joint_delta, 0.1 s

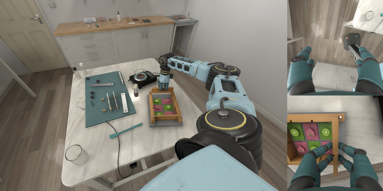R joints 59 74 -68 69 -94 79 -146, 455 -555 115, 0 0 -100, 76 -65 -1, 5, tips 19 -10 130, 19 11 131, -19 11 131, -19 -10 131. L joints 169 69 -135 102 121 -115 109, 359 369 475, 0 0 -100, -19 -98 0, 112, tips 19 66 131, 19 -66 131, -19 -66 131, -19 66 131. Torso joints 811. Base. Head -43 46. Camera 112 -57 653, 51 -48 -71, -68 -73 0

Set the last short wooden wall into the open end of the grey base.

R492496497495498488496495t500521489i500466476m500465476r500535476 L500500500501500500500500 B500500500
